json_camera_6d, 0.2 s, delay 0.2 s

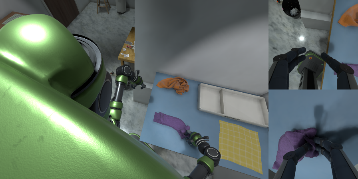R 392 347 862, -6 23 97, 21 96 -21, 2, tips 0 -9 147, 12 9 147, -12 10 147. L 29 -19 907, 12 35 93, 96 19 -20, 40, tips 0 29 146, 12 -28 146, -12 -28 146. Base. Head 44 62. Camera 943, 0 -47 -88
{"right": {"position": [0.392, 0.347, 0.862], "rotation": [0.976, -0.192, 0.103, 0.210, 0.955, -0.209], "gripper": 0.002, "thumb": [0.000, -0.009, 0.147], "index": [0.012, 0.009, 0.147], "middle": [-0.012, 0.010, 0.147]}, "left": {"position": [0.029, -0.019, 0.907], "rotation": [0.249, -0.915, 0.317, 0.961, 0.193, -0.199], "gripper": 0.040, "thumb": [0.000, 0.029, 0.146], "index": [0.012, -0.028, 0.146], "middle": [-0.012, -0.028, 0.146]}, "base": [0.000, 0.000, 0.000], "head": [0.769, 1.078]}

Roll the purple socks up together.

{"right": {"position": [0.389, 0.322, 0.844], "rotation": [0.974, -0.205, 0.101, 0.226, 0.930, -0.291], "gripper": 0.000, "thumb": [0.000, -0.007, 0.146], "index": [0.012, 0.007, 0.146], "middle": [-0.012, 0.001, 0.147]}, "left": {"position": [0.030, -0.019, 0.907], "rotation": [0.249, -0.915, 0.318, 0.961, 0.193, -0.199], "gripper": 0.039, "thumb": [0.000, 0.029, 0.146], "index": [0.012, -0.027, 0.147], "middle": [-0.012, -0.027, 0.147]}, "base": [0.000, 0.000, 0.000], "head": [0.769, 1.078]}
